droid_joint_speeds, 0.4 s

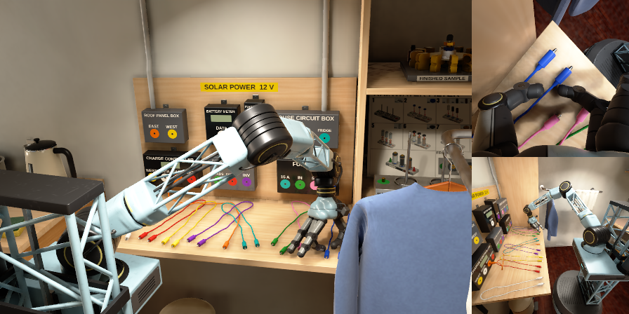R joints 69 58 48 87 -57 73 -140, 565 -508 6, -28 -11 -95, -71 70 13, 22, tips 0 -23 157, 30 125 157, 0 22 160, -30 123 158. Torso joints 460. Base. Camera -755 -720 836, 87 34 -35, 35 -94 -5

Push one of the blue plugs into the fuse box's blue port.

[0.00, 0.00, 0.00, 0.00, 0.00, 0.00, -0.01, 0.94, 0.000, 0.004, 0.000, 0.000, 0.000, 0.000, 0.000, -0.012, 0.000, 0.000, 0.000, 0.000, 0.000, 0.000, 0.000, 0.000]
